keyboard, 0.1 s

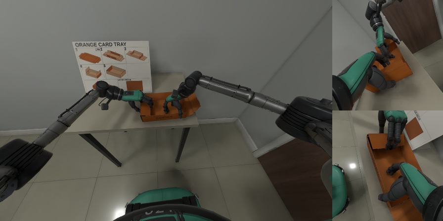R 45 462 374, 11 95 -28, -75 26 61, 74, tips 15 2 125, 24 92 125, 6 91 124, -10 40 66, -21 39 60. L -107 455 401, 42 91 2, -90 42 -15, 52, tips 15 -14 125, 24 -80 126, 6 -80 125, -10 -40 66, -22 -39 59. Camera 490, 1 76 65, 100 -1 0

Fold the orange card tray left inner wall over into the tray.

R> z2 middle 0 0 1 L> f4 w1 j2 x1 middle 1 1 1
